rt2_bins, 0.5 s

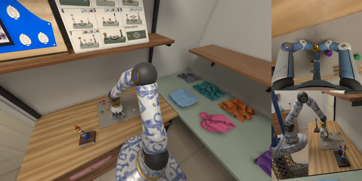R 444 66 812, 0 0 -100, 78 62 0, 15, tips 0 -18 132, 13 7 131, -12 8 131. Base. Camera 14 115 1500, 65 -32 -69, -44 -90 0

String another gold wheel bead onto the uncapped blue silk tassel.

0 150 69 183 128 128 128 254 128 129 127 129 129 129 128 128 128 128 128 128
